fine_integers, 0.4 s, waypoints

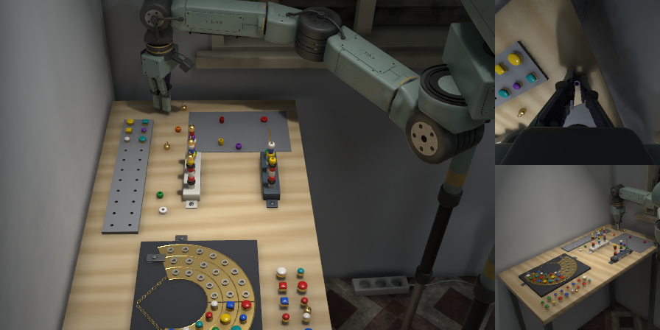R 799 -347 828, 0 -1 -100, -47 -88 0, 8. Camera 652 953 1731, -4 -76 -65, -100 3 2
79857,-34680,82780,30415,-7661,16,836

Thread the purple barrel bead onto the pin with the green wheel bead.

74753,-30082,87888,30853,-5878,-8,0
